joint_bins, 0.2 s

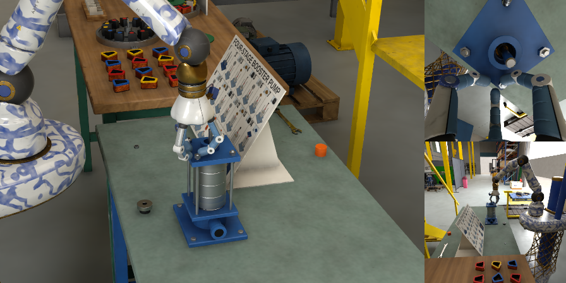R joints 26 22 -23 108 11 52 35, 363 -305 209, 1 0 -100, 0 -100 0, 20, tips 0 -18 132, 17 8 133, -15 9 133. Torso joints 570. Base. Camera -295 -1477 958, 46 76 -47, 86 -51 2

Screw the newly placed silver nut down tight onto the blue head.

135 132 127 123 130 130 119 34 128 128 128 128 128 128 128 128 128 128 128 128 128
